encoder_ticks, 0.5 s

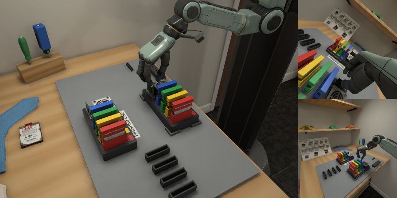R joints 32 -7 115 8 -69 -12, 487 -206 134, 5 -3 -100, 93 -35 6, 18, tips 20 37 148, 31 74 150, 9 74 150, -14 51 70. Torso joints 829. Base. Camera 1049 238 649, -58 -48 -65, -64 77 0
2417,1968,3360,2136,1268,1910,18,20,37,148,31,74,150,9,74,150,-14,51,70,829,0,0,2048

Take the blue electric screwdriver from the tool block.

2165,1949,3511,1944,1130,2178,56,20,17,149,31,95,150,9,95,150,-14,49,79,829,0,0,2048
